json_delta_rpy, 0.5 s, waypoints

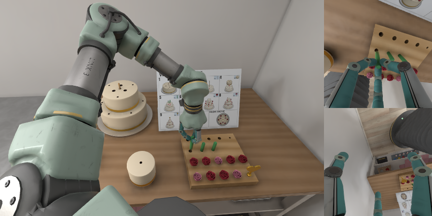R 386 -352 358, 0 0 -100, 0 100 0, 142, tips 0 -82 147, 71 41 147, -71 41 147. L 459 229 123, 5 -9 -99, 100 2 5, 8, tips 0 13 146, 10 -6 146, -10 -6 146. Base. Head 42 40. Camera 89 56 606, 57 51 -64, 67 -74 0

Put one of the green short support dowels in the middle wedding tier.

{"right": {"position": {"x": -0.3, "y": -0.4, "z": 0.0}, "rotation": {"roll": 0.0, "pitch": -0.1, "yaw": 0.0}}, "left": {"position": {"x": -2.9, "y": 69.7, "z": 99.8}, "rotation": {"roll": 0.0, "pitch": -0.2, "yaw": 9.8}, "grip": 0.00, "thumb": {"thumb_x": 0.0, "thumb_y": -11.5, "thumb_z": -5.3}, "index": {"index_x": -15.4, "index_y": 8.4, "index_z": -9.2}, "middle": {"middle_x": 13.9, "middle_y": 8.0, "middle_z": -9.4}}, "base": {"forward": 0.3, "left": -0.3, "turn_left": 0.0}, "head": {"pan": -0.2, "tilt": 0.1}}
